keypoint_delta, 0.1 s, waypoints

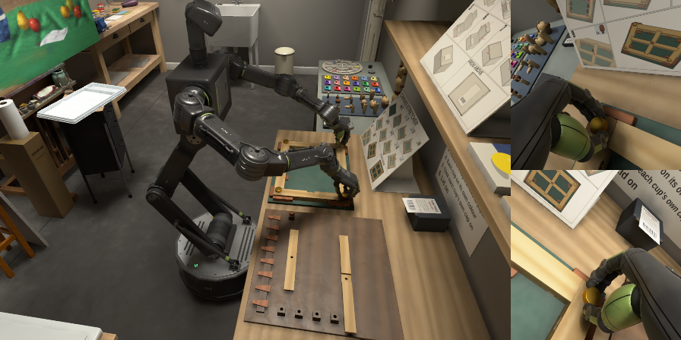R 323 875 963, 0 100 1, 100 0 -7, 19, tips 15 31 124, 24 66 126, 7 66 125, -10 40 63, -21 39 57. L 380 874 1313, -1 100 1, -75 0 -67, 18, tips 15 -34 123, 24 -66 125, 6 -69 125, -10 -40 61, -21 -40 56. Base. Camera 926, -2 61 79, 100 3 0

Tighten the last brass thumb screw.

R499500502518499508484499489t503516495i498490497m499491497r500500498l500500498 L498500500506500518496501481t501485494i498511497m500510497r500500497l501501499 B500500500
